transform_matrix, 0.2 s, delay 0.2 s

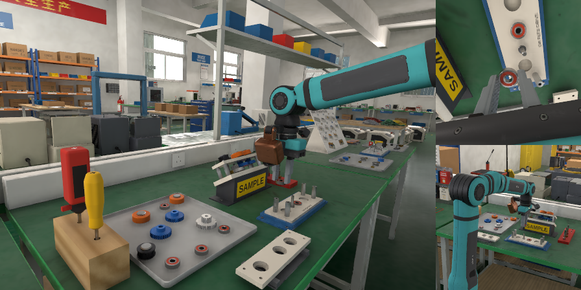R 590 -241 106, 0 1 -100, -93 36 0, 29. Camera 500 513 340, 36 -91 -19, -93 -37 4
matrix: -0.361 -0.932 0.004 0.590 -0.932 0.361 0.008 -0.241 -0.009 -0.001 -1.000 0.106; gripper: 0.029

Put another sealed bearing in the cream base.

matrix: -0.347 -0.938 -0.006 0.528 -0.938 0.347 0.003 -0.318 0.000 0.006 -1.000 0.086; gripper: 0.000
